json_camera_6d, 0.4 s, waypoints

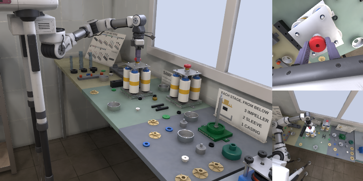R 10 -192 1484, -4 93 36, 16 36 -92, 39. Base. Camera 588, 4 -93 -36
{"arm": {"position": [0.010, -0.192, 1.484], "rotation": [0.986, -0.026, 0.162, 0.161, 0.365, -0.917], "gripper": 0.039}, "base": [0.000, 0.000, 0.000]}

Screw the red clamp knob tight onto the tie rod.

{"arm": {"position": [0.009, -0.192, 1.483], "rotation": [0.943, 0.147, -0.299, -0.332, 0.325, -0.886], "gripper": 0.054}, "base": [0.000, 0.000, 0.000]}
